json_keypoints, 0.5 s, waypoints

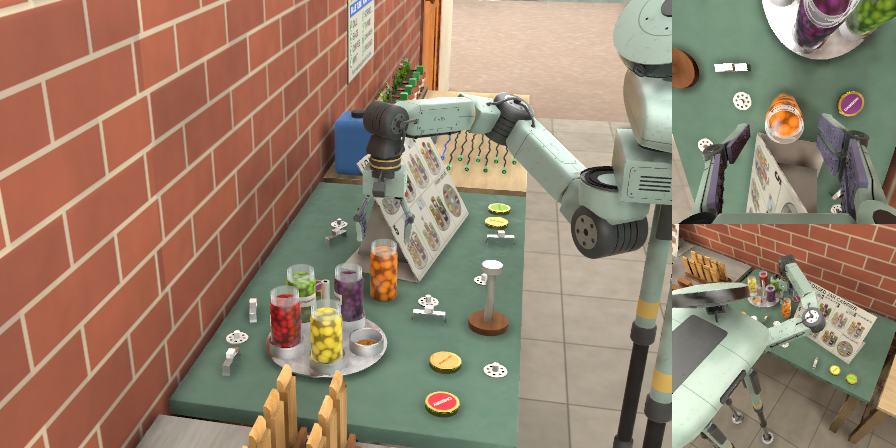R 672 19 149, 0 0 -100, 100 0 0, 84. Base. Camera 416 1539 848, 21 -89 -40, -97 -23 -1
{"arm": {"points": [672.1, 18.5, 268.9, 620.1, 18.6, 148.9, 723.8, 18.9, 148.8]}, "base": [0.0, 0.0, 0.000]}

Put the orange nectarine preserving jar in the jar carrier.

{"arm": {"points": [671.7, 17.6, 222.0, 626.7, 17.9, 102.0, 716.4, 18.1, 102.0]}, "base": [0.0, -0.2, 0.000]}
